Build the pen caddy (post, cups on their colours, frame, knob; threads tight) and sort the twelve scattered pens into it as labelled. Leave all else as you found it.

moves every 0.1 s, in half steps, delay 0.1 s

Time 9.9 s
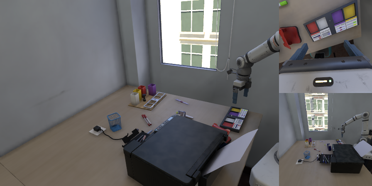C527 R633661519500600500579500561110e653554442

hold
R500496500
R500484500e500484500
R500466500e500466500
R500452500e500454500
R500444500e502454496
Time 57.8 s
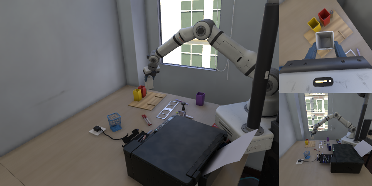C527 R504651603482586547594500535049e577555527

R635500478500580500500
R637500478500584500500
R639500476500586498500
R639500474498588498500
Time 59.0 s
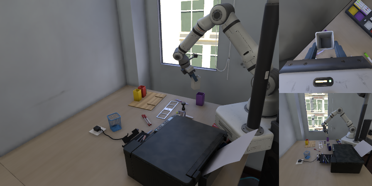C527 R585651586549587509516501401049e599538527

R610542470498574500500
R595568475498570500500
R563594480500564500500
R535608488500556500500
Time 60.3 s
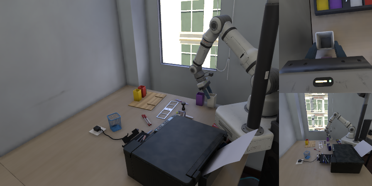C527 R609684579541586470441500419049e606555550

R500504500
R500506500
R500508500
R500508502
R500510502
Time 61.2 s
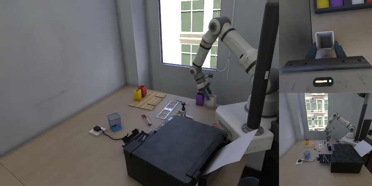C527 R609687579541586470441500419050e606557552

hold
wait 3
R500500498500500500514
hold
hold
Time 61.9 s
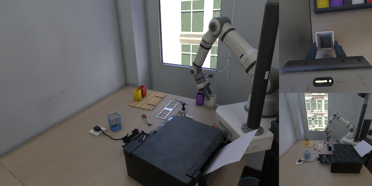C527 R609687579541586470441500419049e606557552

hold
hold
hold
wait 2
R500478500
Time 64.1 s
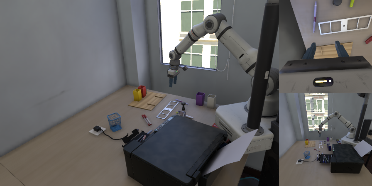C527 R541665603489599506444499417058e594551539

R366490548524496537500
R366488546524498537500
R366488546522498535500
R366490546522498533500
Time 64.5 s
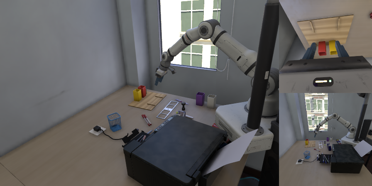C527 R514663612465591521446499416058e586559540

R368492548520498531500
R370500545520498529500
R376512543518498527500
R404536534513500521500
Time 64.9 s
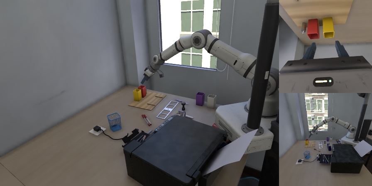C527 R488661622447578532448500415058e577573543

R439554522509500516500
R473556512507500510500
R490544505
R498524502
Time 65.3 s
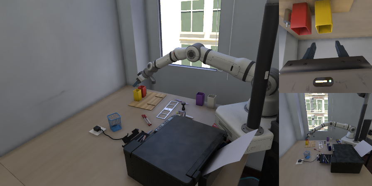C527 R473670626439570537448500414058e571591545

hold
R502500500500500500500
hold
hold
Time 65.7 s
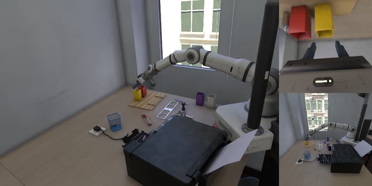C527 R473673627438569538448500414058e570593546

R500506500
R500512500
R500520498
R502524498
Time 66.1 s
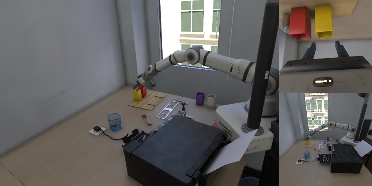C527 R473674627438569537448500414058e570594546

R502528498
R500528500
R500526500
R500526500
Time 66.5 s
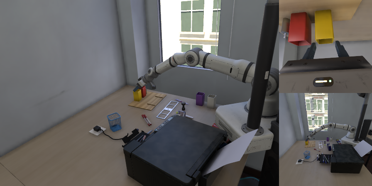C527 R473679626438569537448500414058e570598546

R500524500
R500520500
R500512500
R500504500
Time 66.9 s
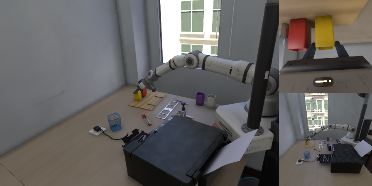C527 R473684626438569537448500414058e569601547

hold
R500500500500500500488
hold
hold
hold
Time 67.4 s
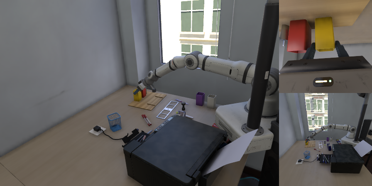C527 R473685627438569537448500414054e569602547

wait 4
R500496500
hold
hold
hold
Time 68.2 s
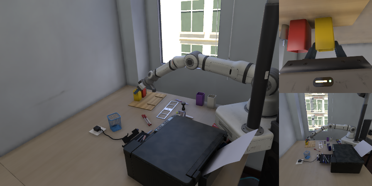C527 R473685627438569537448500414050e569602547

R500478498
R502452498500498500500
R506424496500494500500
R515416489498486498500
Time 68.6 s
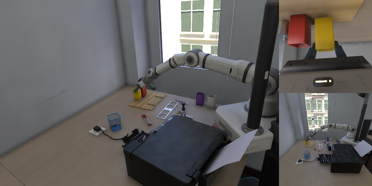C527 R473679626438569537449500414050e570599546

R537420474498478498500
R562432456500472500500
R585452441500468500500
R596472432500464500500
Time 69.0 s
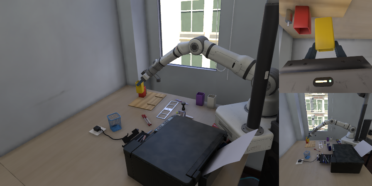C527 R482664620433569527463500407050e576580545

R606488426498458500500
R610494424498454500500
R614496421500450500500
R616500419500448498500
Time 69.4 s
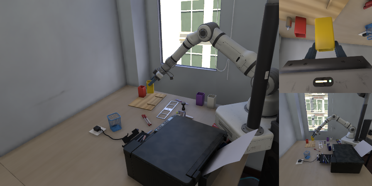C527 R503660606428569507491500400050e588562545

R616502419498448498500
R616502421498448498500
R618502421498448498500
R620502419498448498500
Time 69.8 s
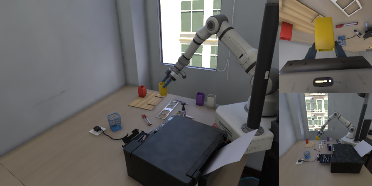C527 R526660590430569482526500403050e599553545

R620504419498448498500
R620508421500450500500
R620514423500452498500
R620522425498454498500
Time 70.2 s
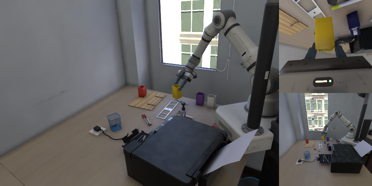C527 R550661574440569459557501418050e608548545

R608546432498458498500
R593570443498464498500
R564582462500472498500
R535582480500478498500
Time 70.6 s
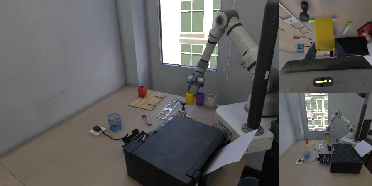C527 R570671561454569445577500436050e614548548

R514566493
R502548498
R500524500
hold
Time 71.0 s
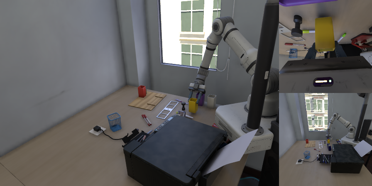C527 R573683559458569441581499441050e612557555

R500500500
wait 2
R500500500
R500504500
R500508500
R500510500
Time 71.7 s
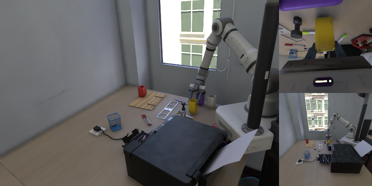C527 R573684559458569442581499441050e611559556

R500510500
R500510500
R500510500
R500510500
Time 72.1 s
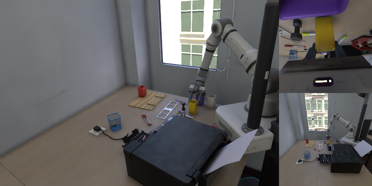C527 R573686559458569441581499441050e611560557

R502508500
R500498500
hold
hold
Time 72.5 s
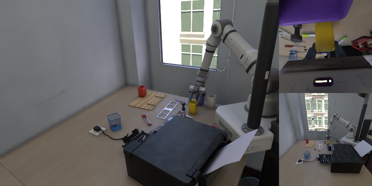C527 R573686559458569442581500441050e611561557

hold
hold
hold
R500500500500500500513
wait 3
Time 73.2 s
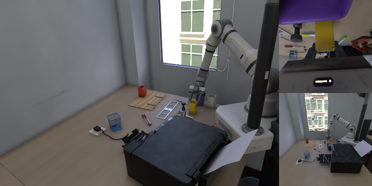C527 R572686559458569442581499441051e611561557

hold
hold
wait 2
R502478498
R500454500500500500503
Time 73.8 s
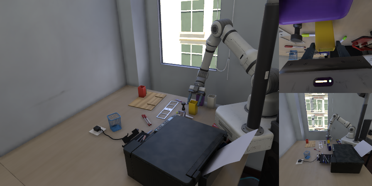C527 R572686559458569442581499441063e611561557

R496432502500502500500
R486428509500508502500
R458432534500518502500
R425442562498530504500
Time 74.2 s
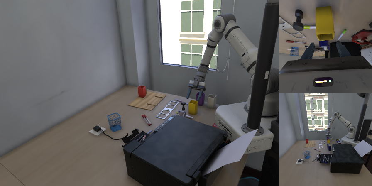C527 R571675560457569443580500439066e613552552

R401460584498538504500
R391476592498544506500
R387484597498550506500
R385488599498554506500
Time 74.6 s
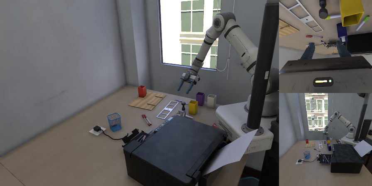C527 R554666575442568454563501422066e610552550

R386490601500556506500
R388492601500558506500
R390490600500560508500
R390490600500560508500
